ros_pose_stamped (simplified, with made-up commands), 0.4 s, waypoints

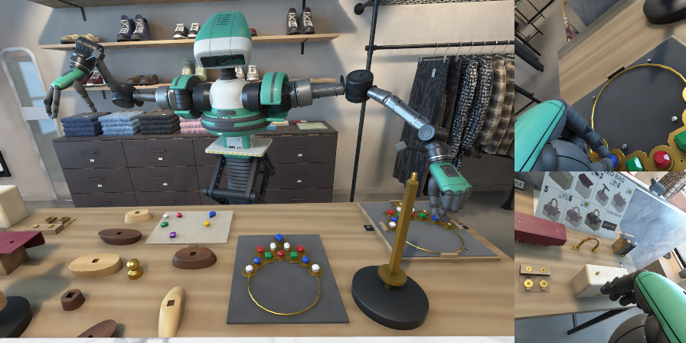R 448 -391 312, 0 0 -100, 94 -34 0, 96, tips 15 -12 123, 21 106 124, 4 106 125, -13 107 122, -28 104 102. L 359 730 41, 1 -1 -100, -94 -35 -1, 0, tips 15 -41 124, 16 -55 124, 6 -43 74, -10 -40 66, -21 -39 59. Base. Camera 1066 451 421, -88 -29 -38, -30 95 -3
right_pose: {position: {x: 0.4484, y: -0.3908, z: 0.3117}, orientation: {x: -0.819, y: -0.574, z: 0.001, w: 0.000}}
right_gripper: {position: 0.0960}
right_thumb: {thumb_x: 0.0149, thumb_y: -0.0120, thumb_z: 0.1231}
right_index: {index_x: 0.0211, index_y: 0.1056, index_z: 0.1242}
right_middle: {middle_x: 0.0039, middle_y: 0.1063, middle_z: 0.1253}
right_ring: {ring_x: -0.0126, ring_y: 0.1067, ring_z: 0.1216}
right_little: {little_x: -0.0281, little_y: 0.1044, little_z: 0.1022}
left_pose: {position: {x: 0.3589, y: 0.7297, z: 0.0407}, orientation: {x: 0.823, y: -0.568, z: 0.009, w: 0.001}}
left_gripper: {position: 0.0000}
left_thumb: {thumb_x: 0.0152, thumb_y: -0.0406, thumb_z: 0.1236}
left_index: {index_x: 0.0164, index_y: -0.0547, index_z: 0.1245}
left_middle: {middle_x: 0.0061, middle_y: -0.0432, middle_z: 0.0737}
left_ring: {ring_x: -0.0099, ring_y: -0.0403, ring_z: 0.0656}
left_little: {little_x: -0.0210, little_y: -0.0391, little_z: 0.0593}
base: {forward: 0.0000, left: 0.0000, turn_left: 0.000}

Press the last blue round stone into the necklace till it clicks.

right_pose: {position: {x: 0.4485, y: -0.3907, z: 0.3116}, orientation: {x: -0.819, y: -0.574, z: 0.001, w: 0.000}}
left_pose: {position: {x: 0.3563, y: 0.7314, z: 0.0223}, orientation: {x: 0.825, y: -0.565, z: 0.009, w: 0.001}}
left_thumb: {thumb_x: 0.0162, thumb_y: -0.0446, thumb_z: 0.1226}
left_index: {index_x: 0.0174, index_y: -0.0507, index_z: 0.1235}
left_middle: {middle_x: 0.0065, middle_y: -0.0434, middle_z: 0.0682}
left_ring: {ring_x: -0.0099, ring_y: -0.0400, ring_z: 0.0601}
left_little: {little_x: -0.0203, little_y: -0.0402, little_z: 0.0550}
